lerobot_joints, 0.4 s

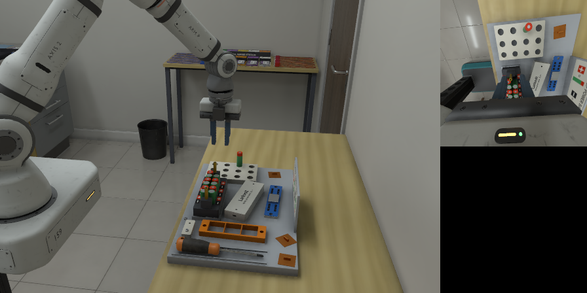R joints -42 34 101 0 46 132, 460 365 974, 0 -1 -100, 100 0 0, 27. Torso joints 548. Base. Camera 612 -664 1440, -13 90 -42, 99 15 0
{"j1.pos": -42.4, "j2.pos": 33.8, "j3.pos": 100.9, "j4.pos": -0.2, "j5.pos": 45.7, "j6.pos": 132.4, "grip.pos": 24, "t1.pos": 548.2, "forward.pos": 0.0, "left.pos": 0.0, "turn_left.pos": 0.0}

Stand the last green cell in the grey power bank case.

{"j1.pos": -45.6, "j2.pos": 46.1, "j3.pos": 83.8, "j4.pos": -0.1, "j5.pos": 50.4, "j6.pos": 135.5, "grip.pos": 24, "t1.pos": 548.2, "forward.pos": 0.0, "left.pos": 0.0, "turn_left.pos": 0.0}
